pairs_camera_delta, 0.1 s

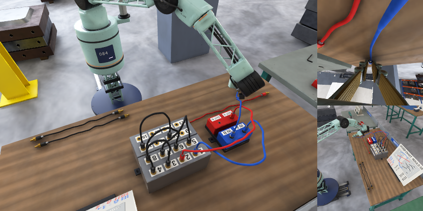R 453 -154 1068, 26 -19 95, -95 -21 22, 17. Base. Camera 721, -3 -68 -73

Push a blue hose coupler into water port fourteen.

position x=-2 y=-1 z=-2 rotation rx=-0.1 ry=+0.0 rz=+0.0 grip=-17 | base forward=+0 left=+0 turn_left=+0.0
